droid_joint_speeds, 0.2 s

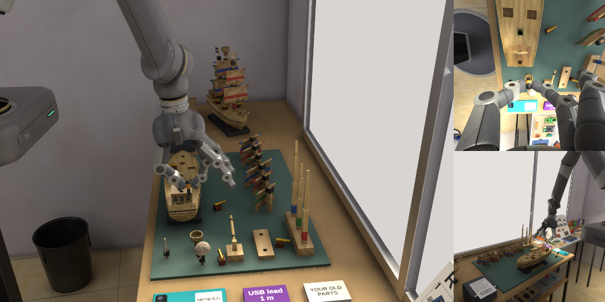R joints -31 29 -25 132 31 23 -38, 469 53 171, 8 1 -100, 99 11 8, 8, tips 0 -18 175, 30 99 175, 0 13 177, -30 95 176. Torso joints 845. Base. Camera 598 -830 668, -4 90 -43, 100 3 -3

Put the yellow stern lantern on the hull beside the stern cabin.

[-0.37, -0.08, -0.05, 0.17, 0.07, -0.09, 0.27, 1.00, 0.000, 0.000, 0.000, 0.000, 0.000, 0.000, 0.000, 0.000, 0.000, 0.000, 0.000, 0.000, 0.003, 0.000, 0.000, 0.00]
